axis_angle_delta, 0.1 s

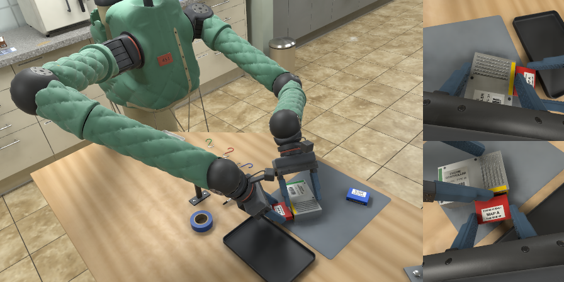R 917 -340 26, 39 52 -76, 80 -60 0, 54. L 958 -275 41, 56 -41 -72, -60 -80 -1, 74. Camera 1287 -877 749, -60 54 -59, 73 68 -11

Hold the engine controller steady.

right position: 0.1 0.2 0.0; rotation: 1.00 -0.04 -0.08 0.3; gripper: 4.1
left position: 0.0 0.0 0.0; rotation: -0.03 0.99 0.14 0.3; gripper: 6.1
